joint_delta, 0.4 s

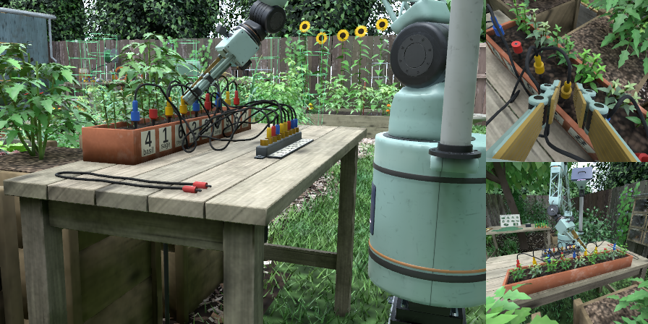R joints 32 29 130 -93 -42 31, 703 -149 151, 56 44 -70, 62 -79 0, 27. Torso joints 33. Camera 20 1204 228, 35 -92 -18, -93 -36 1

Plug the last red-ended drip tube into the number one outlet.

R525451518457501543500
